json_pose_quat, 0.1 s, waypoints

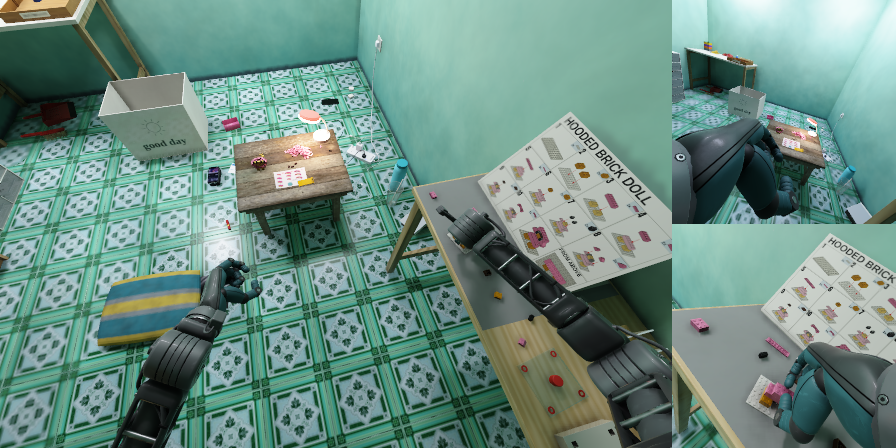R 504 -480 782, 4 -1 -100, 31 -95 2, 2, tips 17 35 102, 19 60 104, 6 43 67, -9 41 58. L 470 117 922, 31 -68 -67, -91 -42 1, 13, tips 18 -27 107, 17 -67 107, 6 -44 74, -10 -40 66. Base. Head -13 60. Camera 226 -16 1516, 49 -11 -87, -23 -97 0
{"right": {"position": [0.504, -0.480, 0.782], "rotation": [0.008, 0.988, 0.156, 0.017], "gripper": 0.002, "thumb": [0.017, 0.035, 0.102], "index": [0.019, 0.060, 0.104], "middle": [0.006, 0.043, 0.067], "ring": [-0.009, 0.041, 0.058]}, "left": {"position": [0.470, 0.117, 0.922], "rotation": [0.222, 0.771, -0.489, 0.341], "gripper": 0.013, "thumb": [0.018, -0.027, 0.107], "index": [0.017, -0.067, 0.107], "middle": [0.006, -0.044, 0.074], "ring": [-0.010, -0.040, 0.066]}, "base": [0.000, 0.000, 0.000], "head": [-0.227, 1.048]}

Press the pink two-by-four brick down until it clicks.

{"right": {"position": [0.494, -0.475, 0.754], "rotation": [0.000, 0.988, 0.156, 0.001], "gripper": 0.001, "thumb": [0.018, 0.039, 0.104], "index": [0.020, 0.052, 0.105], "middle": [0.006, 0.043, 0.063], "ring": [-0.010, 0.042, 0.056]}, "left": {"position": [0.467, 0.120, 0.922], "rotation": [0.224, 0.772, -0.488, 0.339], "thumb": [0.018, -0.026, 0.107], "index": [0.017, -0.066, 0.107], "middle": [0.006, -0.044, 0.073]}}
